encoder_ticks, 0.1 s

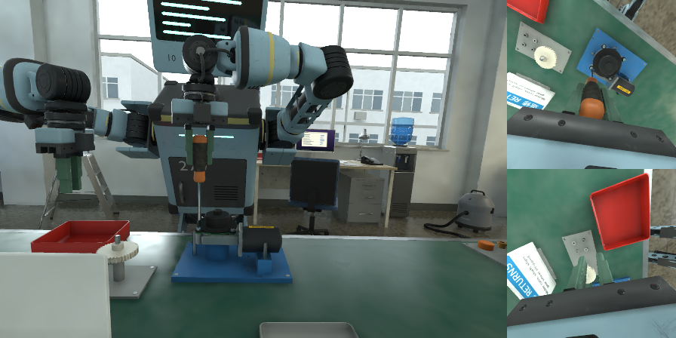R joints 137 55 -95 118 -77 94 -26, 441 -250 187, 0 0 -100, -100 2 0, 19. L joints 149 16 -98 98 118 -87 96, 441 21 253, 1 0 -100, -29 96 0, 29. Torso joints 375. Base. Camera 995 107 318, -99 5 -15, 5 100 4
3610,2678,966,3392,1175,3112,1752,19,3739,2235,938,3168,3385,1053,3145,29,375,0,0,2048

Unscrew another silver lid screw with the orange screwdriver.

3610,2678,966,3392,1175,3113,1752,19,3702,2235,980,3161,3358,1014,2827,0,374,0,0,2048
